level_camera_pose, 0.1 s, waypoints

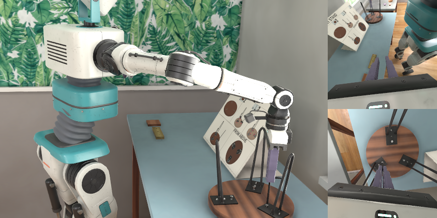R 347 532 1054, 0 100 0, 13 0 99, 4. L -166 378 1819, 34 71 -62, -88 0 -48, 24. Base. Camera 666, 1 29 96, 100 -3 0
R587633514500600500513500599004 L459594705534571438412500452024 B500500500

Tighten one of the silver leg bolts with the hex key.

R587633514500600500509500600000 L458595705534571438412500452024
